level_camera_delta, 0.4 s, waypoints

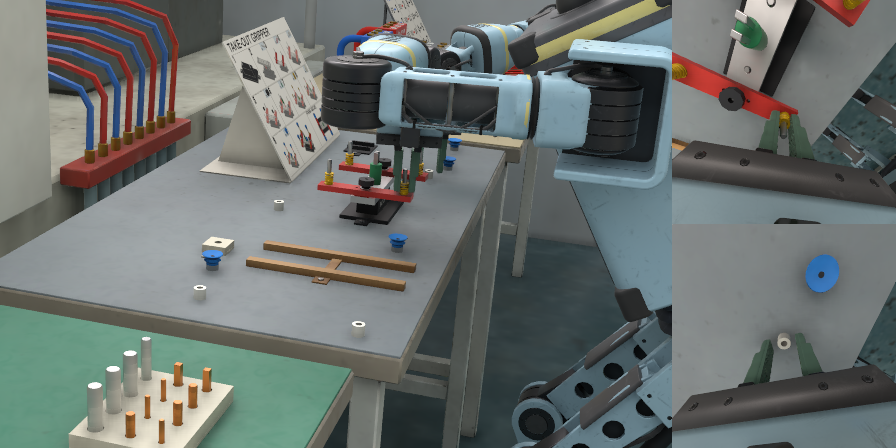R 226 556 2018, 1 100 -1, 100 0 8, 32. L 150 501 1694, 0 100 -1, 100 0 -3, 14. Base. Camera 581, 2 32 95, 100 -6 0

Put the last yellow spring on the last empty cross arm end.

R500508500500500500500 L500500500500500500494 B500500500
